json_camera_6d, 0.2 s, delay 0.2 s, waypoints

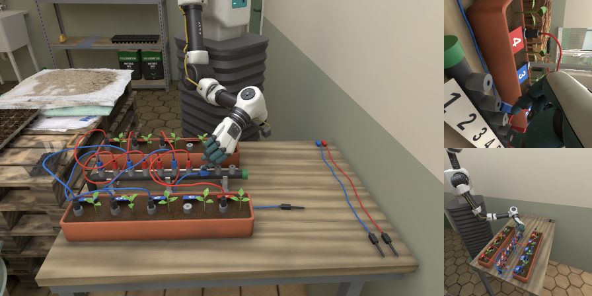R -46 39 858, -74 59 34, 0 50 -86, 10, tips 11 29 123, 18 64 127, 6 43 75, -10 40 66, -22 39 60. Base. Camera 586, 1 -85 -53
{"arm": {"position": [-0.046, 0.039, 0.858], "rotation": [0.677, 0.636, 0.371, 0.003, 0.502, -0.865], "gripper": 0.010, "thumb": [0.011, 0.029, 0.123], "index": [0.018, 0.064, 0.127], "middle": [0.006, 0.043, 0.075], "ring": [-0.010, 0.040, 0.066], "little": [-0.022, 0.039, 0.060]}, "base": [0.000, 0.000, 0.000]}

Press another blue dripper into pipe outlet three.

{"arm": {"position": [-0.044, 0.026, 0.846], "rotation": [0.677, 0.633, 0.376, -0.001, 0.512, -0.859], "gripper": 0.012, "thumb": [0.014, 0.029, 0.123], "index": [0.016, 0.066, 0.126], "middle": [0.006, 0.043, 0.075], "ring": [-0.009, 0.041, 0.066], "little": [-0.021, 0.039, 0.060]}, "base": [0.000, 0.000, 0.001]}
